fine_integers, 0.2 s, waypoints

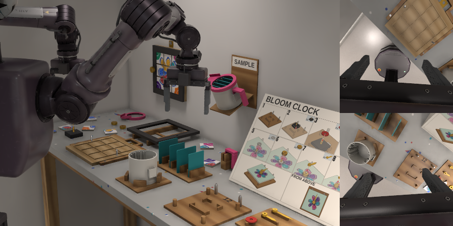R 318 -465 258, 0 0 -100, -6 -100 0, 106. L 512 -13 233, 0 0 -100, 0 -100 0, 110. Base. Camera -1056 -717 652, 94 21 -28, 21 -98 0
31813,-46476,25785,-31367,918,65,10581,51183,-1347,23307,-31404,0,-9,11000,0,0,0

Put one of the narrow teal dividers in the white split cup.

38306,-47534,18550,-30614,7017,-34,3704,51225,-1382,23257,-31409,0,-14,11000,-64,-15,6
